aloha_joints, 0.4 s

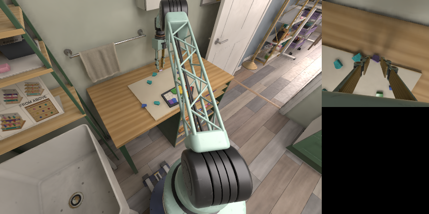R joints 29 69 49 2 71 -35, 915 -485 62, -11 10 -99, 8 -99 -11, 44. Torso joints 161. Base. Camera 40 165 785, 51 -38 -77, -60 -80 0
[0.512, 1.210, 0.848, 0.034, 1.233, -0.615, 0.25, 0.161, 0.000, 0.000, 0.000]

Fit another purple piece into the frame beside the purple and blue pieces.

[0.511, 1.239, 0.826, 0.034, 1.243, -0.631, 0.25, 0.160, 0.000, 0.000, 0.000]
